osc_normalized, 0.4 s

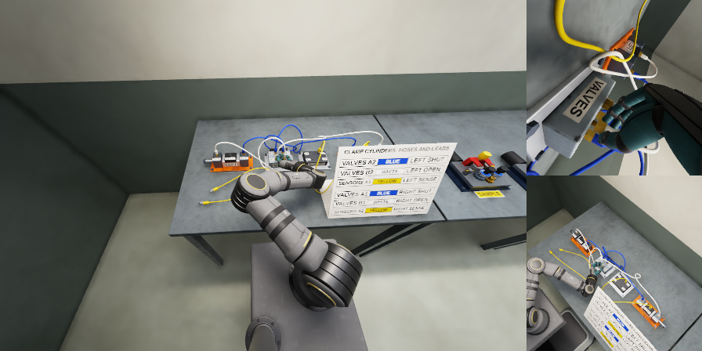R 565 24 923, 94 -7 -33, 9 100 4, 10, tips 11 26 105, 20 48 105, 5 49 105. Base. Camera 12 155 1544, 59 -3 -81, -6 -100 0

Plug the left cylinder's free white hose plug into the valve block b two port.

[0.015, 0.004, 0.108, -0.061, -0.235, 0.016, 0.57, -0.001, -0.027, 0.002, -0.001, 0.027, 0.002, 0.000, 0.026, 0.002, 0.000, 0.000, 0.000]
